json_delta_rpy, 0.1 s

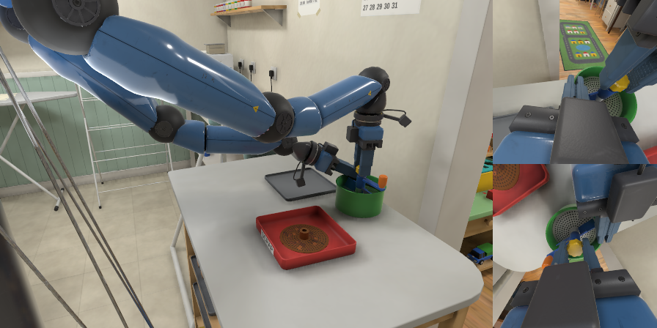R 708 -227 120, 0 0 -100, 57 82 0, 30. L 744 -177 83, 74 -53 -42, -58 -81 0, 5. Base. Camera -9 -698 476, 54 75 -39, 81 -59 -2

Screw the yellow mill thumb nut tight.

{"right": {"rotation": {"roll": 0.0, "pitch": 0.0, "yaw": -11.5}, "grip": 0.00}, "left": {"grip": 0.00}}
